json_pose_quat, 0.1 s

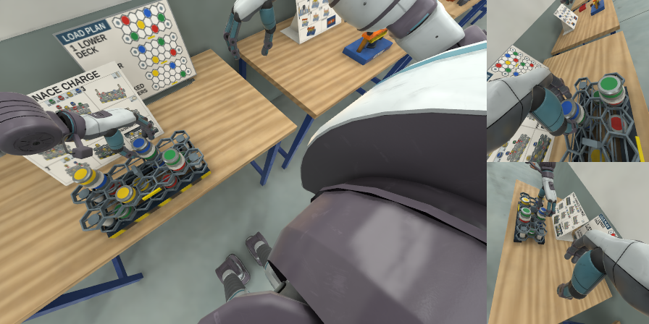R 519 -389 325, 0 -1 -100, 56 83 -1, 67, tips 22 14 153, 34 101 155, 9 102 155. L 540 43 186, 0 1 -100, -50 86 0, 57, tips 22 -19 153, 34 -96 155, 9 -96 155. Base. Head -38 64. Camera 109 -38 651, 34 -27 -90, -62 -79 0
{"right": {"position": [0.519, -0.389, 0.325], "rotation": [0.002, 0.295, 0.955, -0.004], "gripper": 0.067, "thumb": [0.022, 0.014, 0.153], "index": [0.034, 0.101, 0.155], "middle": [0.009, 0.102, 0.155]}, "left": {"position": [0.540, 0.043, 0.186], "rotation": [0.000, -0.262, 0.965, 0.003], "gripper": 0.057, "thumb": [0.022, -0.019, 0.153], "index": [0.034, -0.096, 0.155], "middle": [0.009, -0.096, 0.155]}, "base": [0.000, 0.000, 0.000], "head": [-0.667, 1.123]}

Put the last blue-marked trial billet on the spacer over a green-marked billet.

{"right": {"position": [0.519, -0.390, 0.326], "thumb": [0.021, 0.014, 0.153], "index": [0.034, 0.102, 0.155], "middle": [0.009, 0.101, 0.155]}, "left": {"thumb": [0.022, -0.020, 0.153], "index": [0.034, -0.097, 0.154], "middle": [0.009, -0.097, 0.154]}}
